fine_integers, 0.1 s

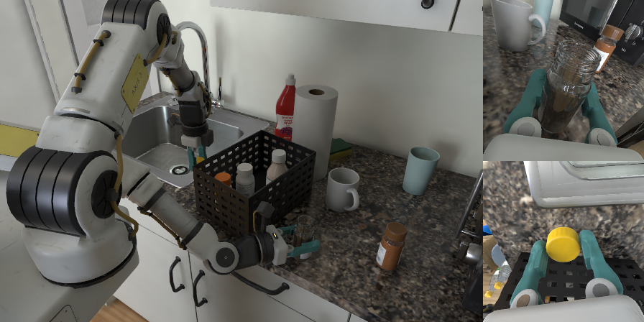R 525 -82 79, 1 0 -100, 100 2 1, 38. L 386 -422 50, 70 -71 -8, -71 -70 0, 40. Camera -176 -520 600, 77 34 -54, 40 -92 -1
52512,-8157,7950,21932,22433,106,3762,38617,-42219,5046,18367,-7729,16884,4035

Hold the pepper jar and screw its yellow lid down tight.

52559,-8195,11850,19778,24366,36,2798,38627,-42200,5053,18355,-7736,16896,90
